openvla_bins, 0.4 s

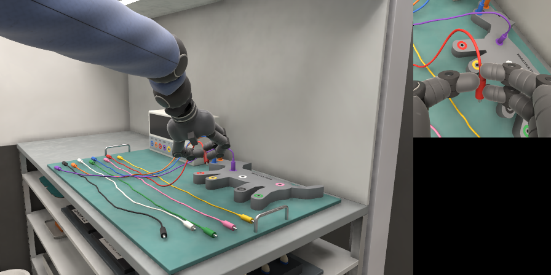R -2 43 888, 26 54 80, 96 -27 -13, 1, tips 0 -15 159, 15 7 161, -15 12 160. Base. Camera 1230, 0 -98 -19

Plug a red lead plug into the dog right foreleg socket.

116 120 181 205 174 136 0 128 128 128 128 128 128 128 128 128 128 128 128
